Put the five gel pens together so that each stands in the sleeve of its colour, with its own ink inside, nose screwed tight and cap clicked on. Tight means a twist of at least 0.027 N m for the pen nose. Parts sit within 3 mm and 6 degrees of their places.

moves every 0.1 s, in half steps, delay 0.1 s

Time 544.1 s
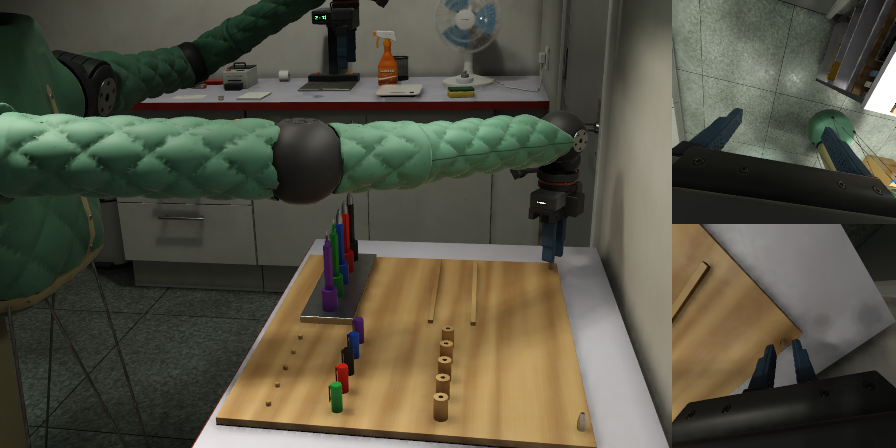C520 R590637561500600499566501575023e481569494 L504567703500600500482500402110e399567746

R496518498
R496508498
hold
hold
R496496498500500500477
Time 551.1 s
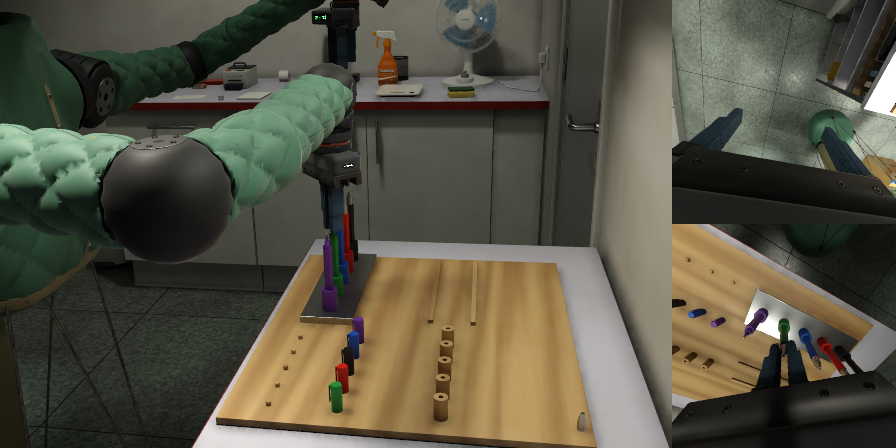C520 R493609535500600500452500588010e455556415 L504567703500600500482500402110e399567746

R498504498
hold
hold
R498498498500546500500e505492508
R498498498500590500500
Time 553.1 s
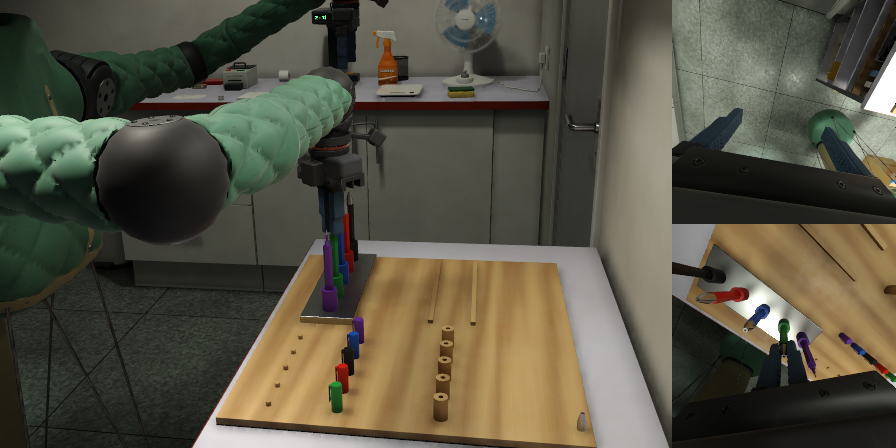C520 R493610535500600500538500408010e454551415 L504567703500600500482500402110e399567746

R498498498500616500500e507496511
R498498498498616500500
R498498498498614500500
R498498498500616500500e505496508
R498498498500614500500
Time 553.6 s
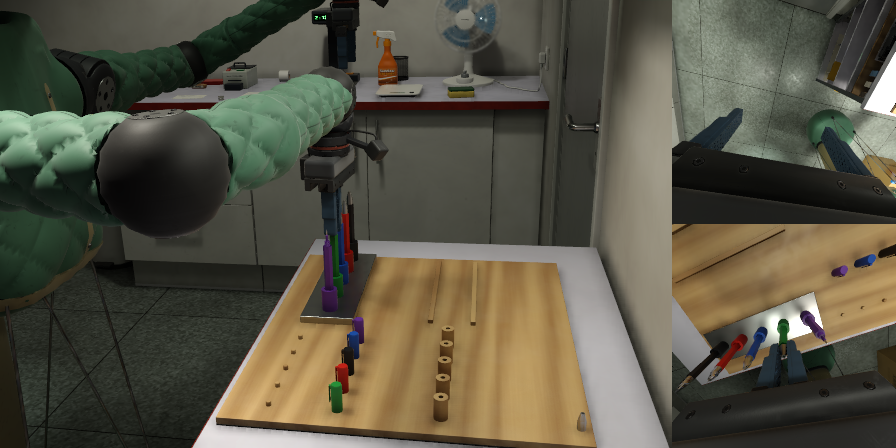C520 R493610535500600500449500414010e454549415 L504567703500600500482500402110e398567746

R498498498500614500500
R498498498500612500510e505492508
R498498498500580500507
R498498498500532500500
R498496498500470500500
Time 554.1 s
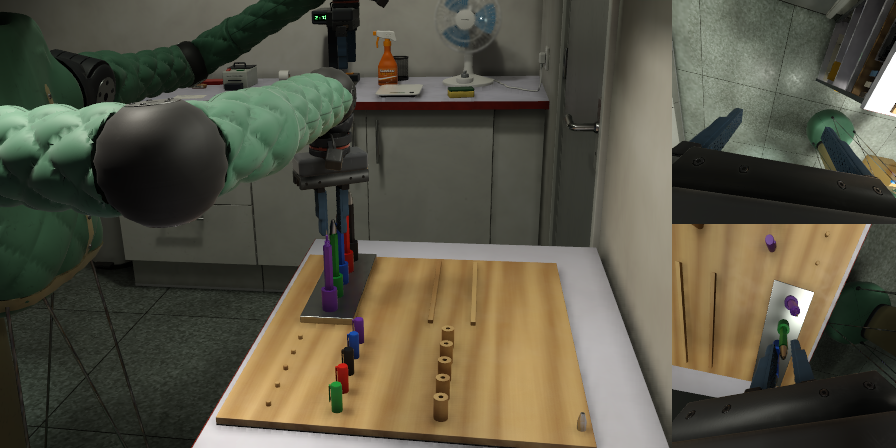C520 R493610535500600500404500472019e454547415 L504567703500600500482500402110e399567746

R498496498500420500500
R498496498500392500500
R498496498500386500500e507512507
R498496498500386500500
R498498498500386498500e507508509
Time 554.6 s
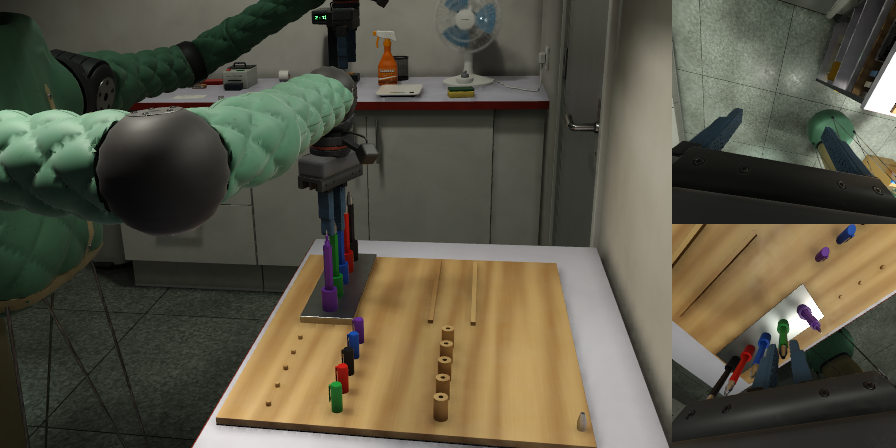C520 R493610535499600500459499409017e454549415 L504567703500600500482500402110e399567746

R498498498500384498500
R498498498500384500500
R498498498500386500500
R498498498502384500500e505512508
R498496498502384500500
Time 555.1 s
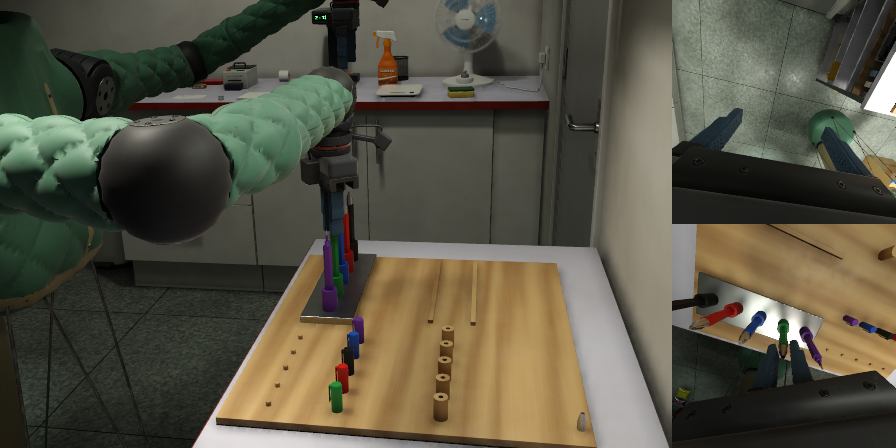C520 R493610535500600500556500417017e455551415 L504567703500600500482500402110e398567746

R498496498500386500500
R498496498500382500500e507510509
R498498498500384500500
R498498498500384500500
R496498498500386500500e505508506
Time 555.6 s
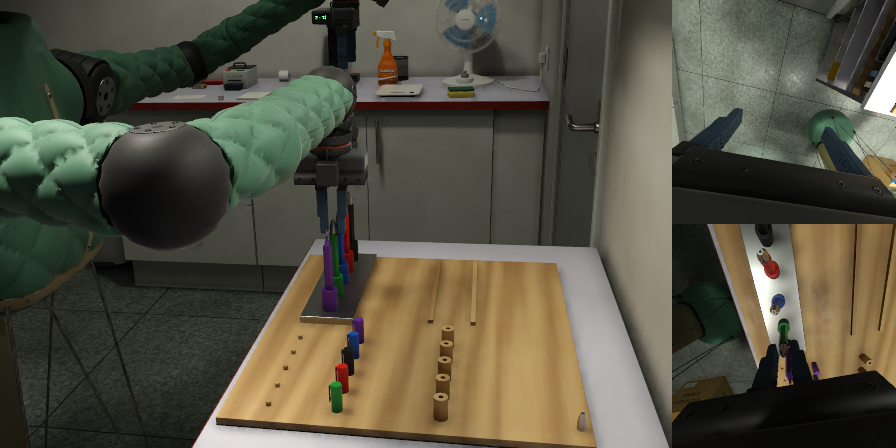C520 R493610535500600500600500505017e455553415 L504567703500600500482500402110e398567746

R498498498500386500500
R498498498500386500500
R498496500502384500500e505508506
R498498498500384500500
R498498498500386500500
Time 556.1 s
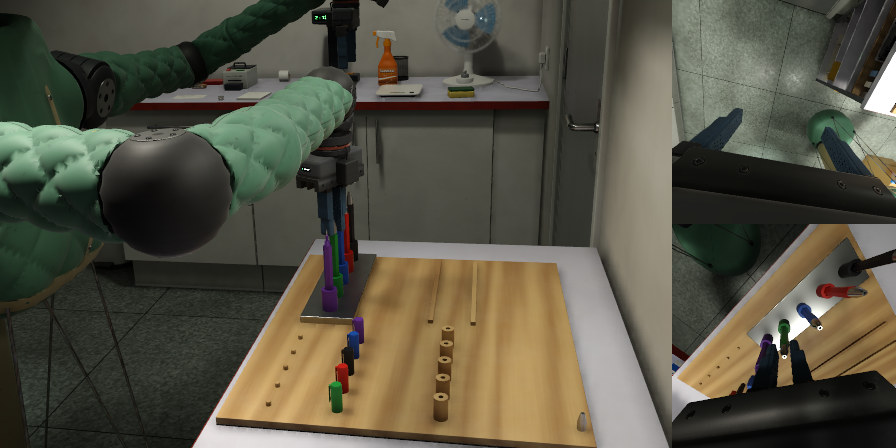C520 R493610535500600500539500592017e454554415 L504567703500600500482500402110e399567746

R496498498500384500500
R498496498500386500500e504510504
R498496498500386500483
R498498498500414500500
R498498498500458500500
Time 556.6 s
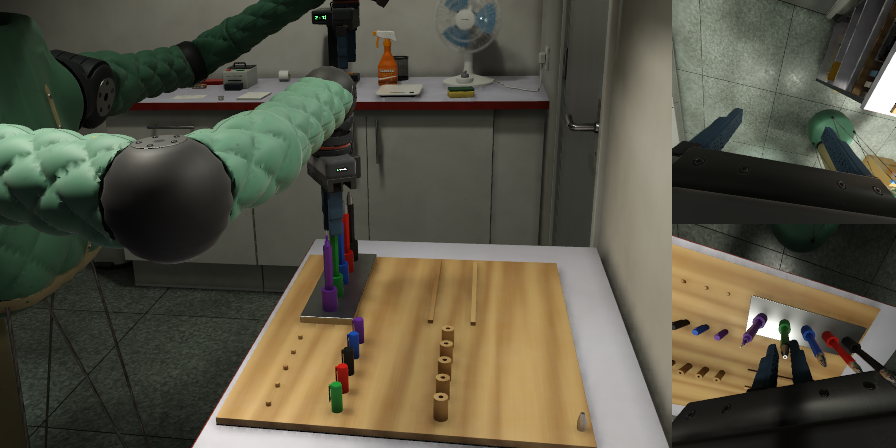C520 R493610535500600500457500590010e455556415 L504567703500600500482500402110e399567746

hold
hold
R498498500500528500500
R498498498500572500500e505494508
R498498498500602498500
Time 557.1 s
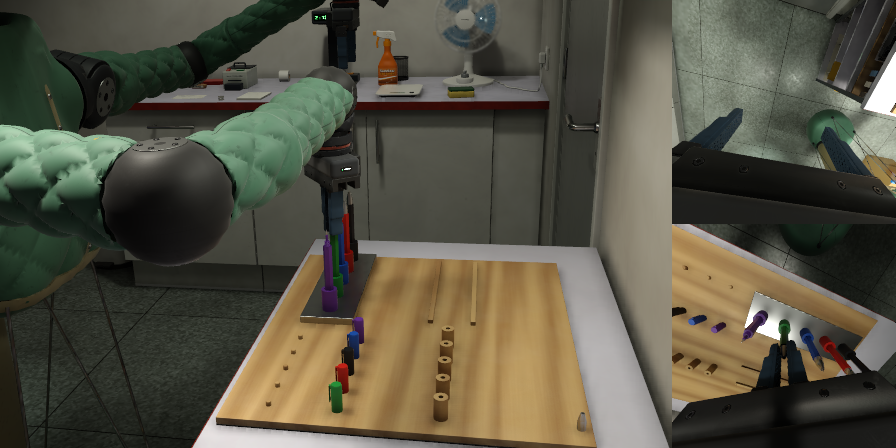C520 R493610535499600500483500598010e455555415 L504567703500600500482500402110e399567746

R498498498500614498500
R498498498500616500500
R498498498502616500500
R498498498500614498500e505496506
R498498498500616498500
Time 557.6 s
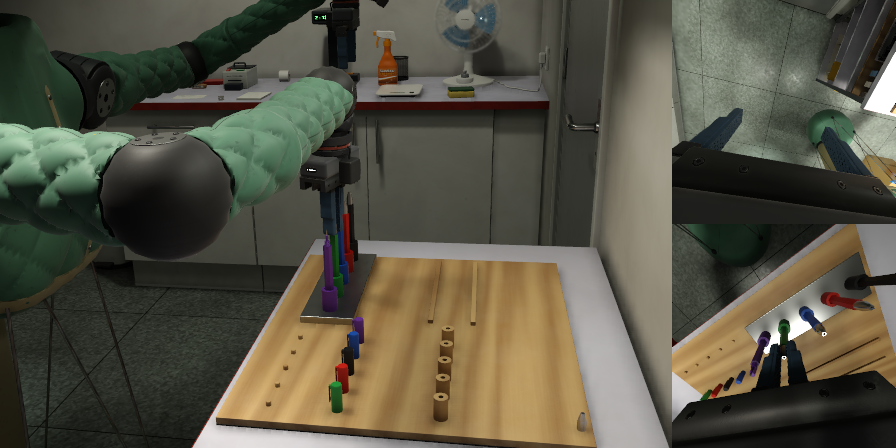C520 R493610535500600500567500574010e455554415 L504567703500600500482500402110e399567746

R498498498500616500500
R498498498500614500500e505498506
R498498498500614500500
R498498498500616500500
R498498498500616500500e505494508
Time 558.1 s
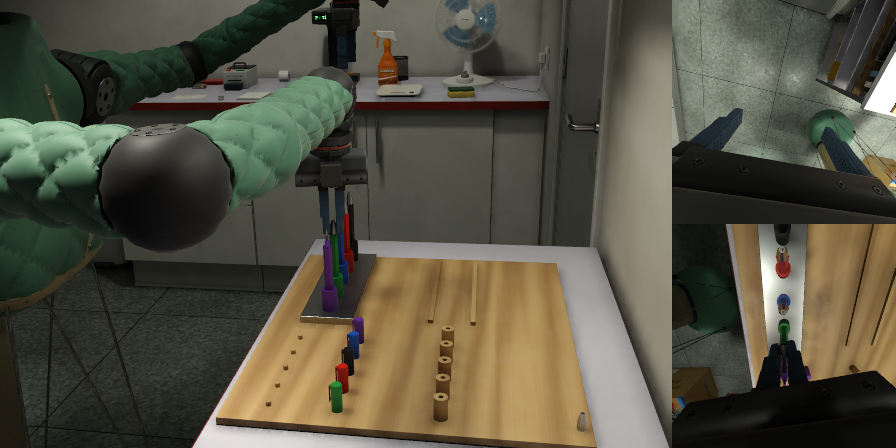C520 R493610535500600500598500481010e455553415 L504567703500600500482500402110e399567746

R498498498500616500500
R498498498500614500500
R498498498500614500500
R498498498500614500500
R496498498498616500500e507492511
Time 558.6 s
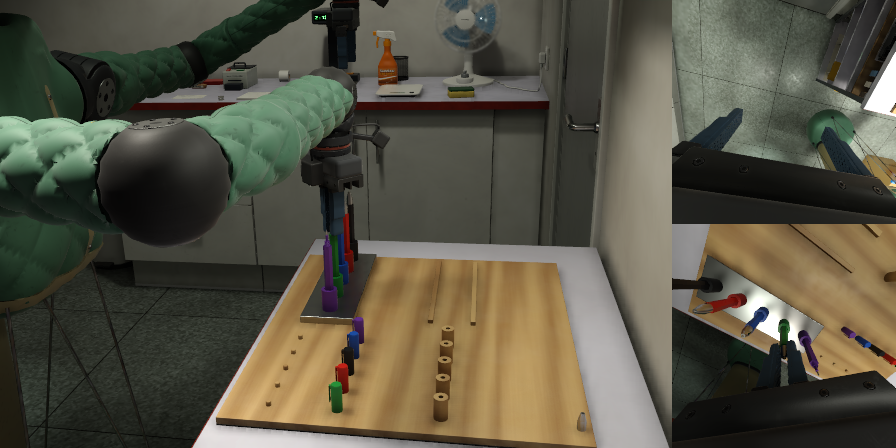C520 R493610535500600500536500407010e454551415 L504567703500600500482500402110e399567746

R496498498498616500500
R498498498500614500500
R498498496500614500500e505498508
R498498496500614500500
R498498498500618500500
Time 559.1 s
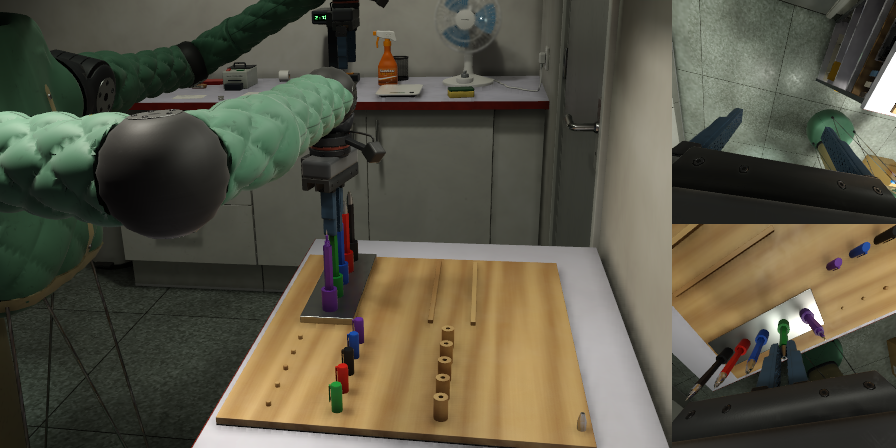C520 R493610535500600500440500420010e454549415 L504566703500600500482500402110e399567746

R498498498500616500500e505490510
R498498498500594500510
R498498498500552500507
hold
R498498498
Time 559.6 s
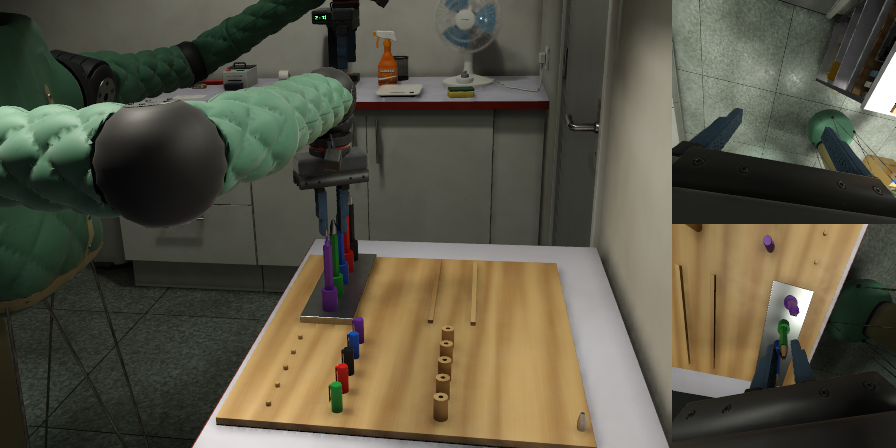C520 R493610535500600500404500472019e454547415 L504567703500600500482500402110e399567746

R498498498500500500500
hold
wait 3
R498496498500454500500
R498496498500410500500
R498496498500386500500
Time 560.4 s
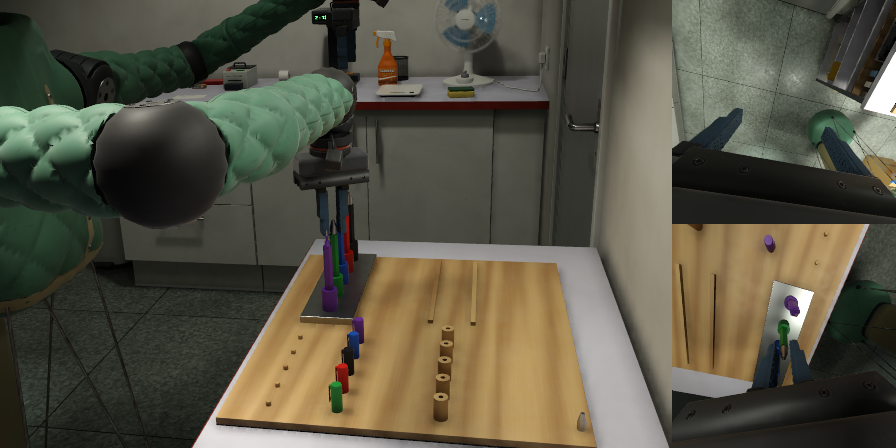C520 R493610535500600500411500454017e454548415 L504567703500600500482500402110e399567746

R498498500500384498500e507510507
R496498500500384498500
R496498498500384500500
R498498498500384500500
R498498498500386500500e504508504
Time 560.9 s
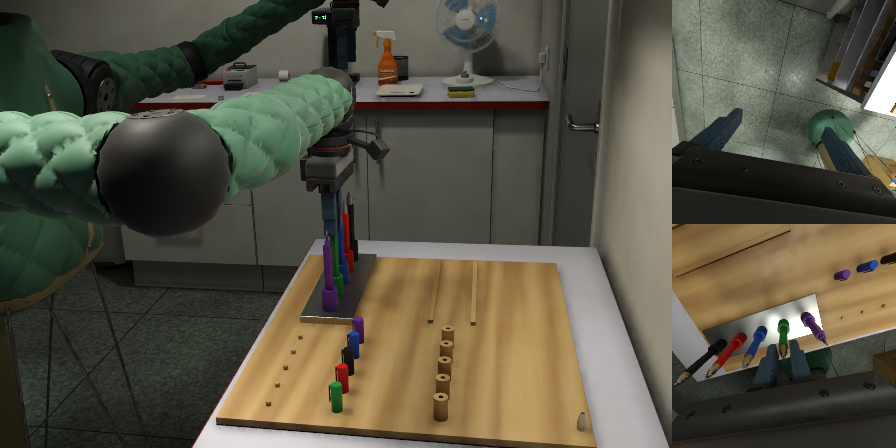C520 R493610535500600500492500400017e455550415 L504567703500600500482500402110e399567746

R498496498500384500500
R498496498500386500500
R498498498500384500500
R498498498502386500500e505510506
R498496498502386500500
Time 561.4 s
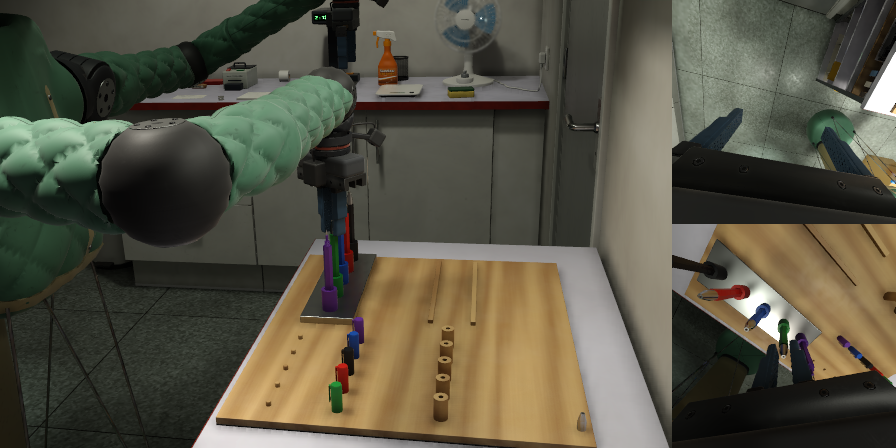C520 R493610535500600500587500450017e455552415 L504567703500600500482500402110e399567746

R498496498500386500500
R496498498500384500500
R498498500500384500500e507508509
R498498498500388500500
R498498498500384500500
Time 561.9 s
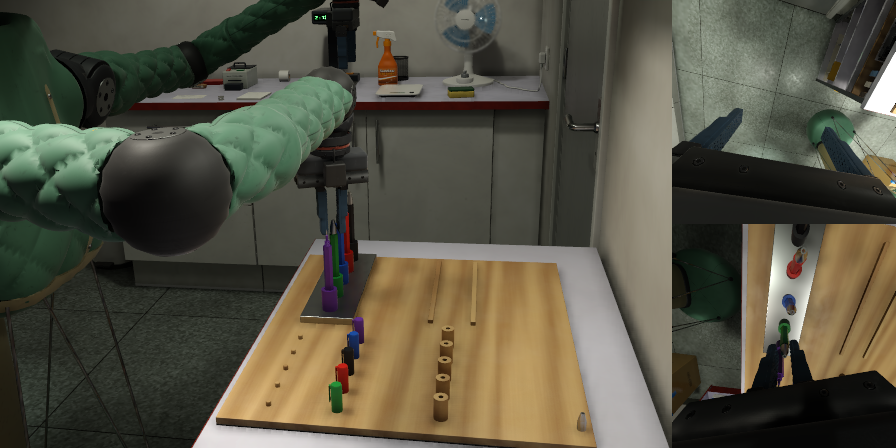C520 R493610535500600500592500538017e455553415 L504567703500600500482500402110e399567746

R498498498502384500500e505508508
R498498498502386500500
R498496498500384500500
R498498498500386500500
R498496498500384498500e505506506
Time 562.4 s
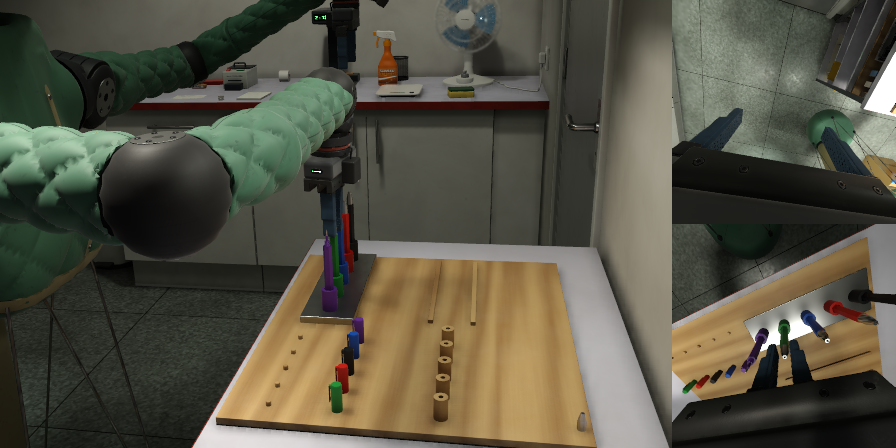C520 R493610535500600500517500599017e455555415 L504567703500600500482500402110e399567746

R498498498500386500483
R498496498500422500500
R498498498500466500500
hold
R496498498500502500500
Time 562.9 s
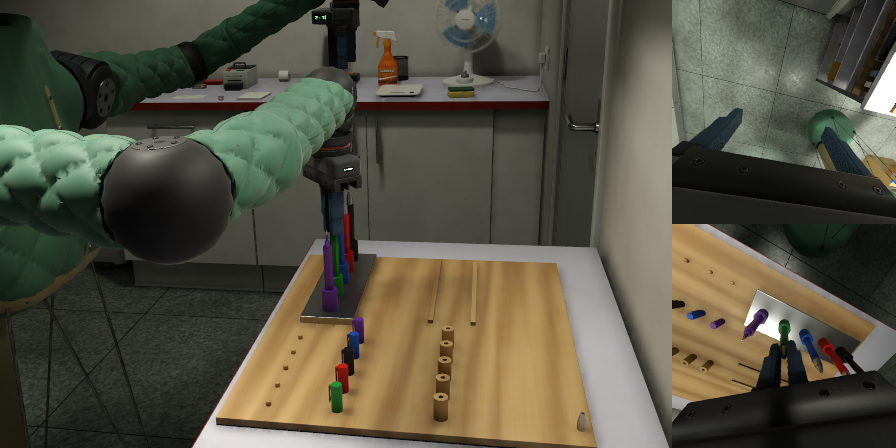C520 R493610535500600500452500588010e455556415 L504567703500600500482500402110e399567746

R498498500500536500500
R498498500500580500500
R498498498500608500500e505498506
R498498498502616500500
R498498498502614498500
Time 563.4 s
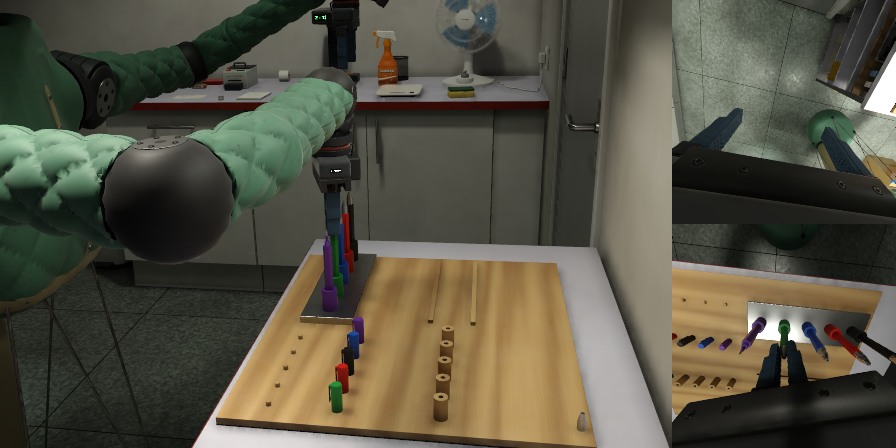C520 R493610535500600500517500599010e455555415 L504566703500600500482500402110e398567746

R498498498500614500500e505498508
R498498498500616500500
R498498498500616500500
R498498498500614500500
R498498498500614500500e505492508
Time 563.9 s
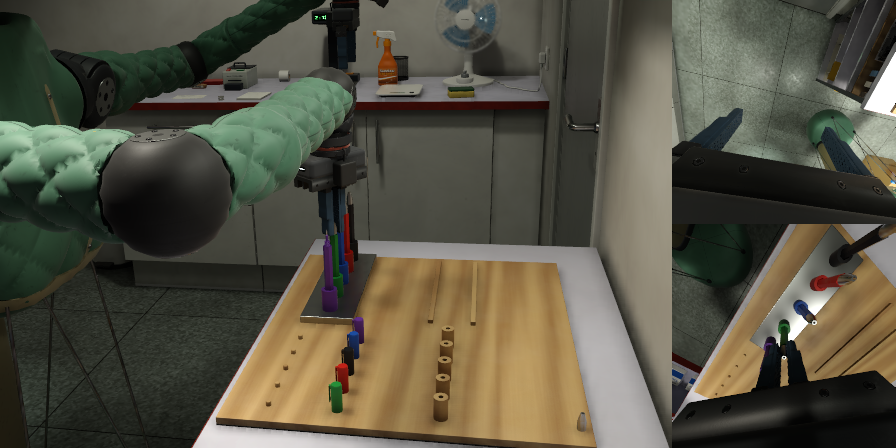C520 R493610535500600500588500547010e455554415 L504567703500600500482500402110e399567746

R498498498500616500500
R498498498500614500500
R498498498500616500500
R498498498498614500500
R498498498498614500500e507494509
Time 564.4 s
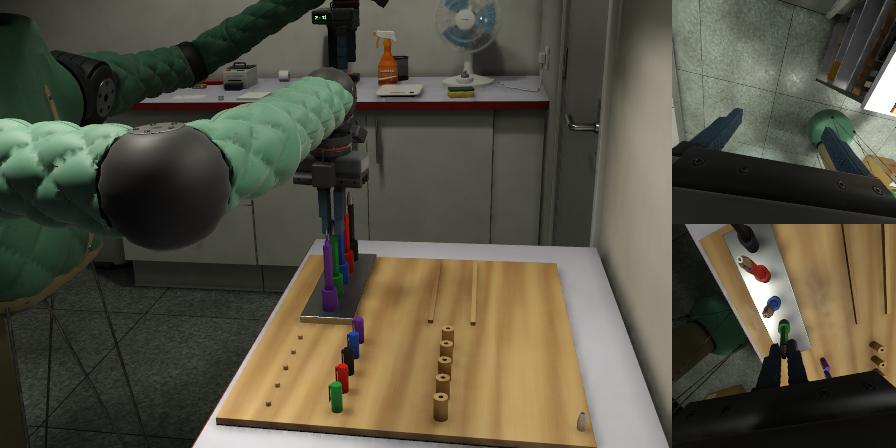C520 R493610535500600500586500449010e455552415 L504567703500600500482500402110e399567746

R498498498500614500500
R496498498500616500500
R496498496500616500500e505494510
R498498496498616500500
R498498498500614500500
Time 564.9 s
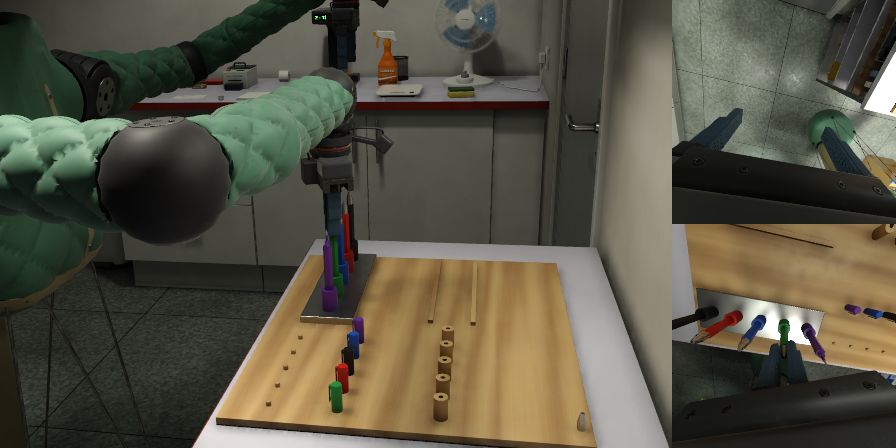C520 R493610535500600500502500400010e454550415 L504567703500600500482500402110e399567746

R498498498500616500500
R498498498500614500500e505494508
R498498498500614500500
R498498498500614500510
R498498498500588500507
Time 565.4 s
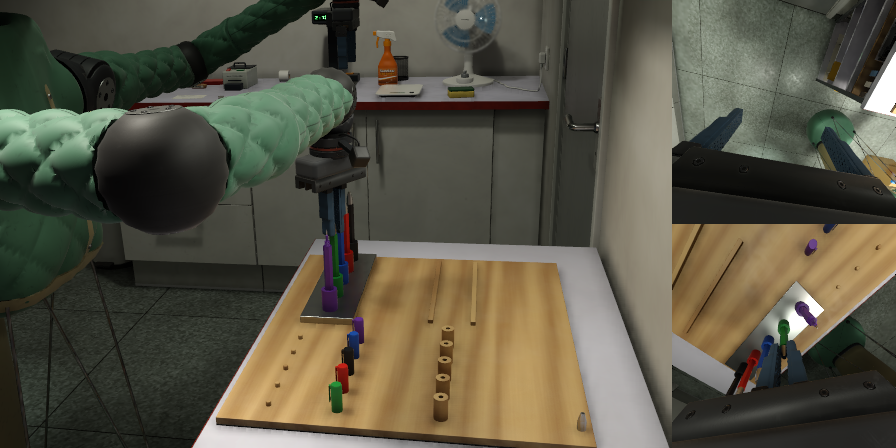C520 R493610535500600500411500455010e454548415 L504567703500600500482500402110e399567746

R498498498500542500500
hold
hold
R498496498500472500500
R498496498500428500500e507502511
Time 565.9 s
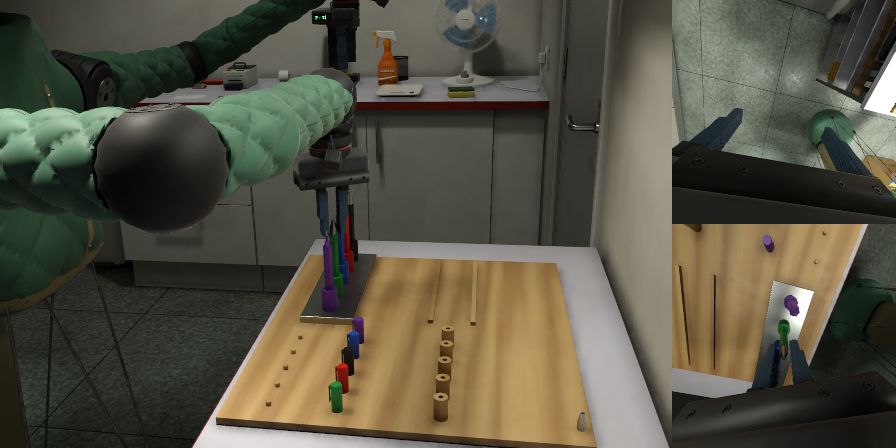C520 R493611535500600500404500471017e454548415 L504567703500600500482500402110e399567746

R498498498500398500500
R498498498500386500500
R496498498500386500500
R496496498500386500500
R498498498500386498500e507510509
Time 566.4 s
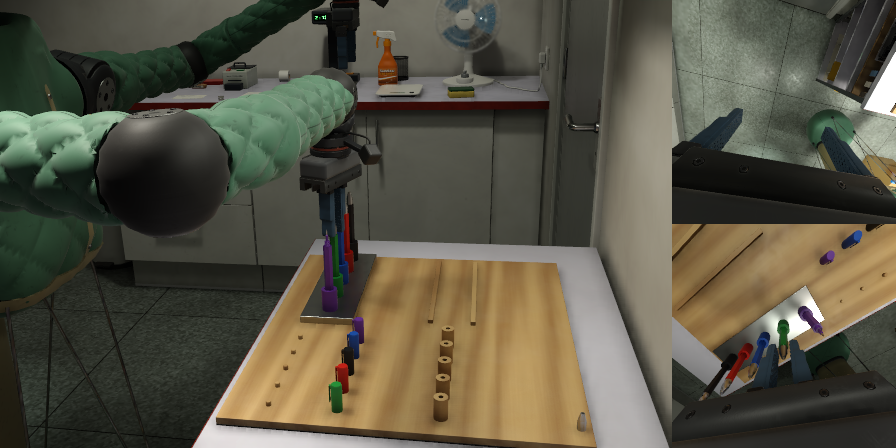C520 R493610535499600500465500406017e455550415 L504567703500600500482500402110e399567746

R498498498500386498500
R498498498500384500500
R498498498500384500500e504512504
R498496498502386500500
R498496498502386500500
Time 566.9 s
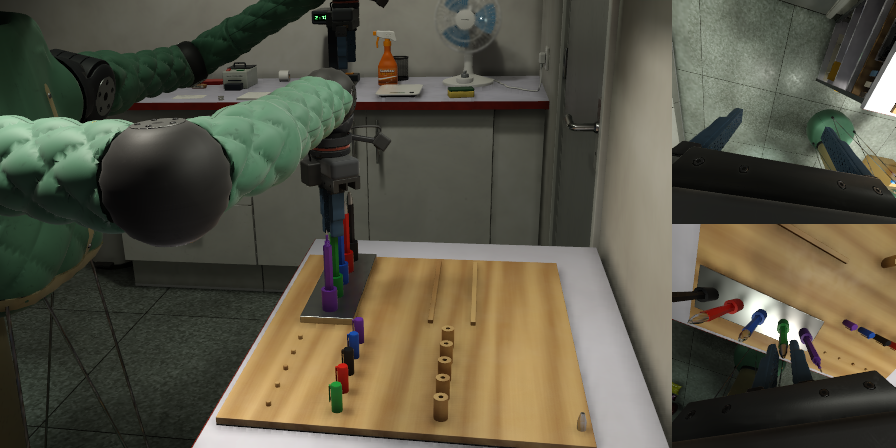C520 R493611535500600499561499421017e454552415 L504567703500600500482500402110e399567746

R498498498500384500500e505508506
R498498500500386500500
R498496500500386500500
R498496498500386500500e504506504
R498498498500384500500
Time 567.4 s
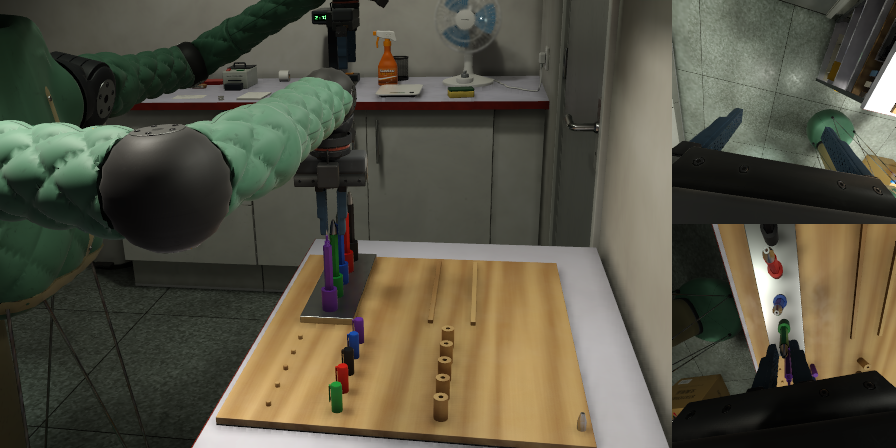C520 R493610535500600500599500511017e455553415 L504567703500600500482500402110e399567746

R498498498500386500500
R498498498500384500500
R498498498500384500500e504510504
R498498498500384500500
R498496498500384500500
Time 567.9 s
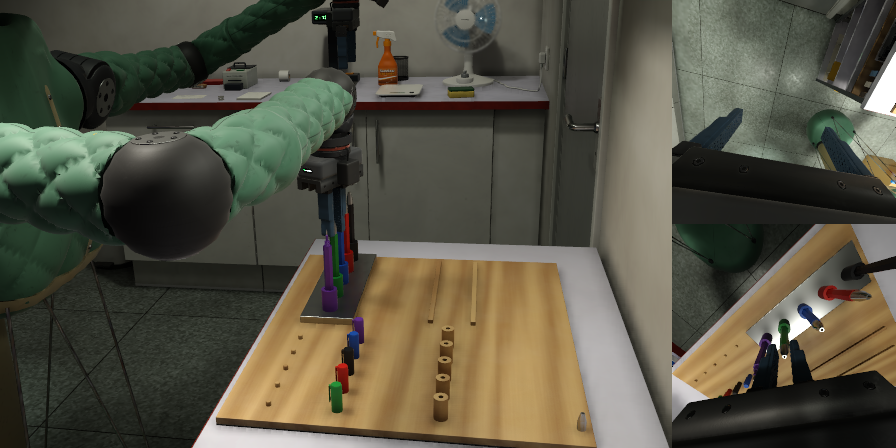C520 R493611535500600500534500594017e455555415 L504567703500600500482500402110e399567746

R498498498500384500500e504510504
R498498498502386500500
R496498498500406500483
R496498498500448500500
R498496500
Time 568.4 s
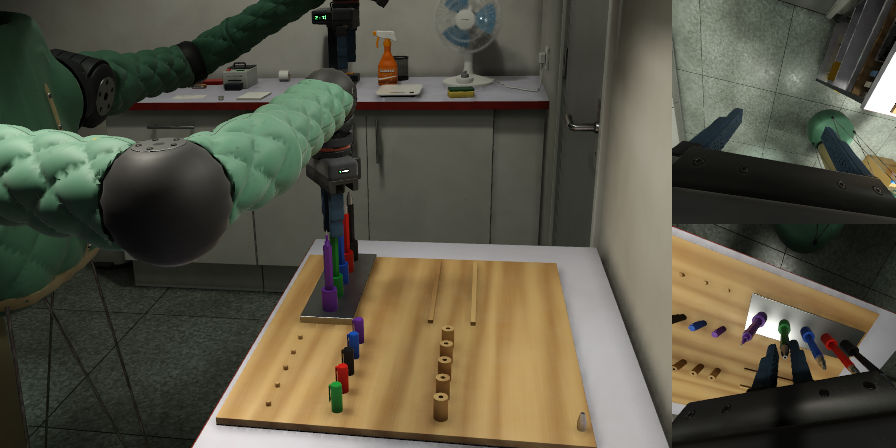C520 R493611535500600500454500589017e455556415 L504567703500600500482500402110e398567746

hold
R498496498500500500500
hold
hold
hold
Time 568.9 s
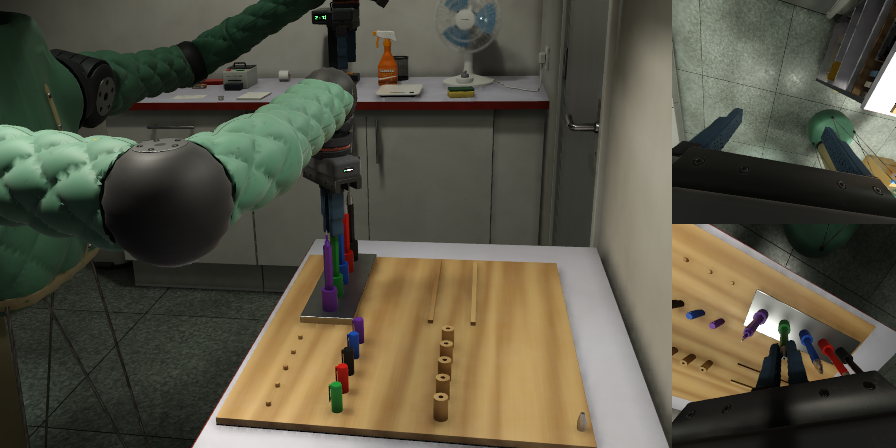C520 R493610535500600500452500588010e455556415 L504567703500600500482500402110e398567746

R498498498500546500500e505494508
R498498498500590500500
R498498498500614498500
R498496498500614498500
R498496498500614500500
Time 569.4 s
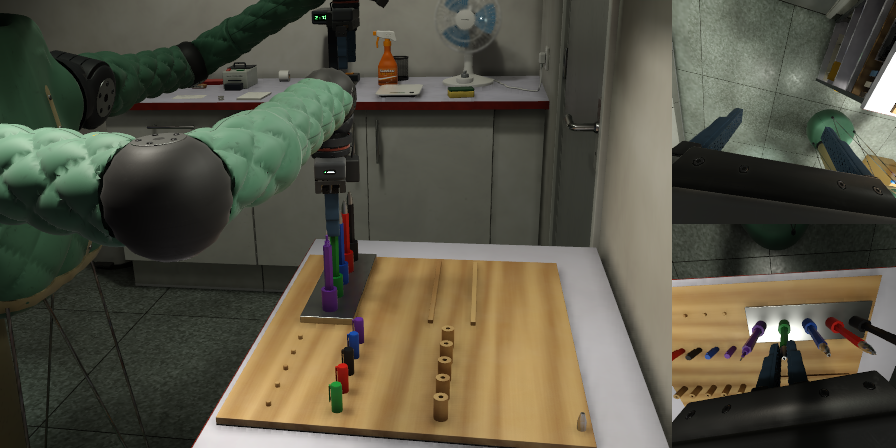C520 R493611535500600500521500598010e455555415 L504567703500600500482500402110e399567746

R498498498500616500500e505496506
R498498498500614500500
R498498498500614500500
R498498498500616500500
R498498498500616500500e505496506
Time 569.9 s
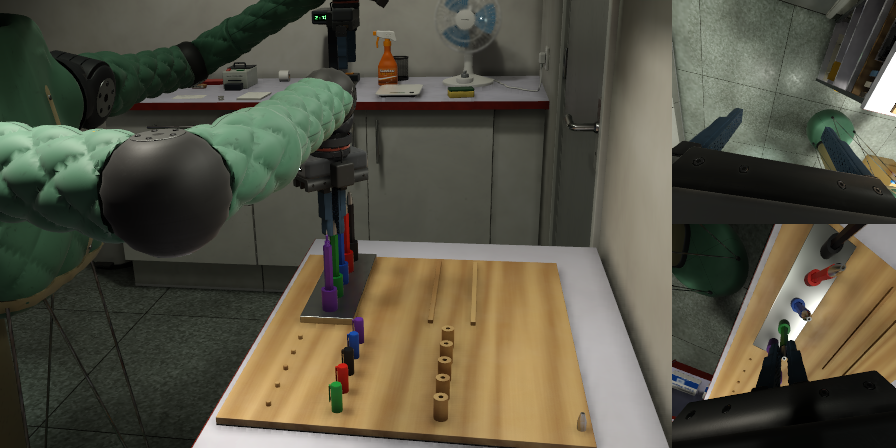C520 R493611535500600500597500523010e455554415 L504567703500600500482500402110e399567746

R498498498500616500500
R498496498500614500500
R498498498500612500500
R498496498498616500500e507492511
R498498498498614500500
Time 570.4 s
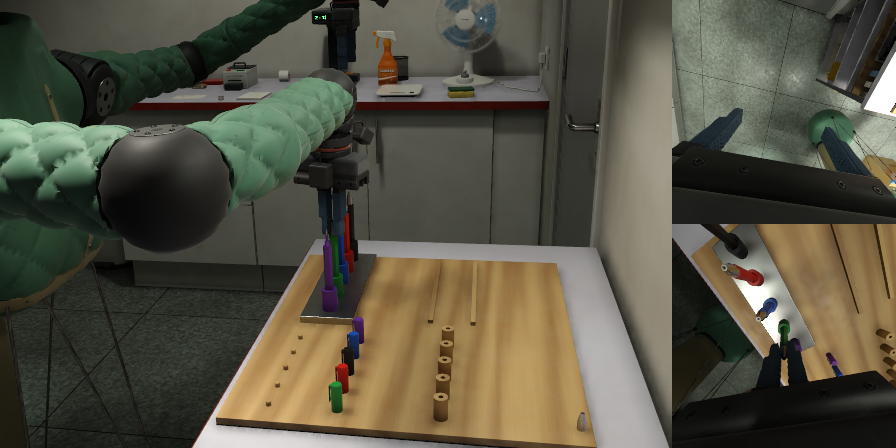C520 R493611535500600500578500437010e455552415 L504567703500600500482500402110e399567746

R498498498500614500500
R496498498500614500500
R496496498500616500500e505494508
R498496498498614500500
R498496498498616500500
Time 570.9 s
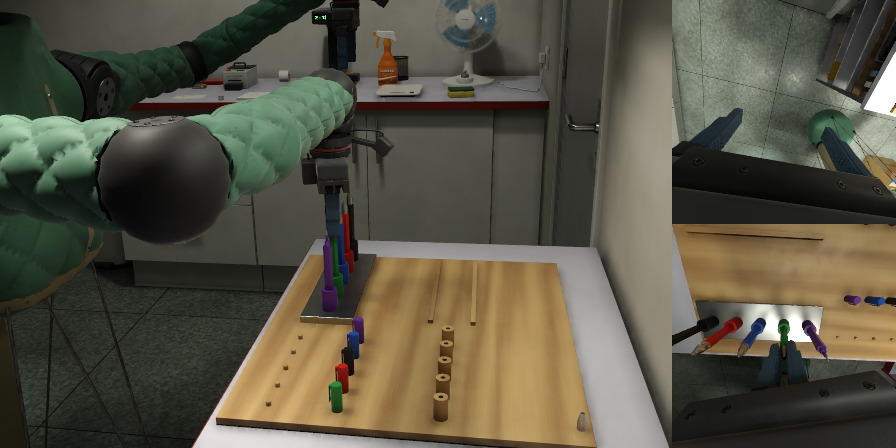C520 R493611535500600500478500403010e454550415 L504567703500600500482500402110e399567746

R498498498500614500500
R498498498500614500500e505496508
R498498496500608500500
R496498498500598500500
R496498498500580500500
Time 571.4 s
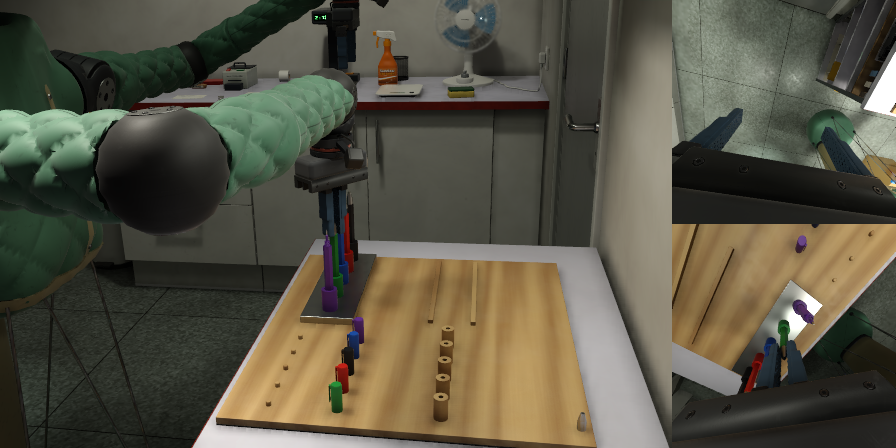C520 R493611535500600500408500460010e454548415 L504567703500600500482500402110e399567746

R496498498500562500500
R498498498500536500500
hold
hold
hold
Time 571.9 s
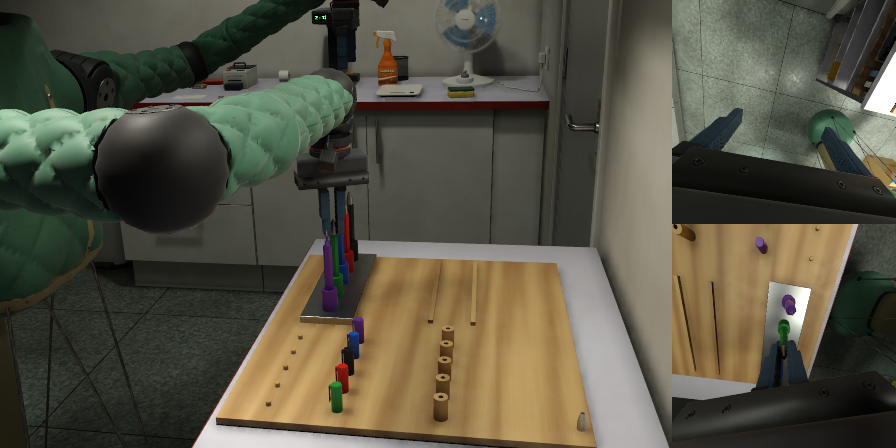C520 R493611535500600500402500480010e454548415 L504567703500600500482500402110e399567746

R498498498500486500500
R498498498500476500513
R498498498500480500500e507500511
hold
hold
